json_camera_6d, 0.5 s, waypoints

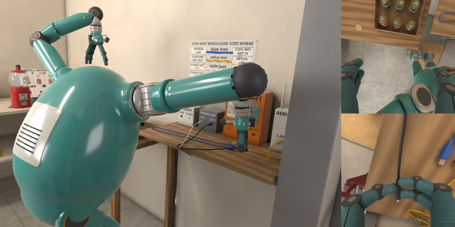R 281 148 972, 6 97 22, 31 -23 92, 3, tips 0 -11 129, 12 8 130, -12 10 131. L -385 -269 1286, -4 97 22, 79 17 -59, 126, tips 0 75 145, 12 -74 147, -12 -74 147. Base. Camera 1209, 4 -97 -22
{"right": {"position": [0.281, 0.148, 0.972], "rotation": [-0.947, -0.012, 0.321, 0.315, -0.233, 0.920], "gripper": 0.003, "thumb": [0.000, -0.011, 0.129], "index": [0.012, 0.008, 0.130], "middle": [-0.012, 0.010, 0.131]}, "left": {"position": [-0.385, -0.269, 1.286], "rotation": [0.608, -0.151, 0.779, 0.793, 0.171, -0.585], "gripper": 0.126, "thumb": [0.000, 0.075, 0.145], "index": [0.012, -0.074, 0.147], "middle": [-0.012, -0.074, 0.147]}, "base": [0.000, 0.000, 0.000]}

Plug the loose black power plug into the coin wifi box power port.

{"right": {"position": [0.262, 0.091, 1.085], "rotation": [-0.965, 0.134, -0.224, -0.253, -0.260, 0.932], "gripper": 0.000, "thumb": [0.000, 0.012, 0.110], "index": [0.012, -0.012, 0.117], "middle": [-0.012, -0.011, 0.116]}, "left": {"position": [-0.385, -0.269, 1.287], "rotation": [0.608, -0.151, 0.780, 0.793, 0.171, -0.585], "gripper": 0.126, "thumb": [0.000, 0.075, 0.145], "index": [0.012, -0.074, 0.147], "middle": [-0.012, -0.074, 0.147]}, "base": [0.000, 0.000, 0.000]}
